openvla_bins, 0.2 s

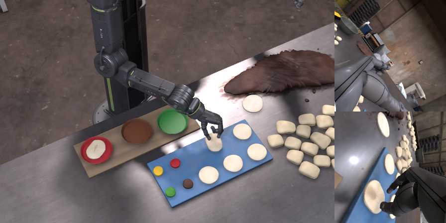R 163 86 1944, 14 90 42, 97 -21 13, 11, tips 12 23 104, 13 56 106, 6 37 62, -8 33 55, -18 33 49. L 385 -375 1808, -44 68 -59, -89 -42 18, 81, tips 13 10 103, 18 -89 104, 3 -89 105, -11 -90 102, -24 -88 86. Camera 1693, -1 -57 -82

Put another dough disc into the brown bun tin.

128 132 132 128 128 128 36 128 128 128 128 128 128 128 128 128 128 128 128 128 128 128 128 128 128 128 128 128 255 128 128 128 128 128 128 128 128 128 128 128 128 128 128 128
